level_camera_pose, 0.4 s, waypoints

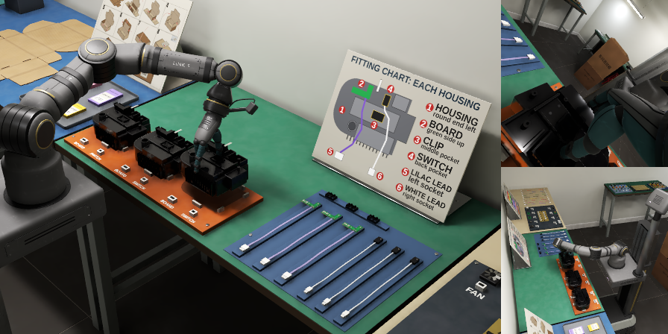R -113 969 1514, 0 100 0, -61 0 -79, 50, tips 13 -3 104, 13 82 106, 5 38 53. Base. Camera 1079, -1 55 84, 100 1 0
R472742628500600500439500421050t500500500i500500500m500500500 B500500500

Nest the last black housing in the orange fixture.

R471748628500600500439500421035t501522501i501479502
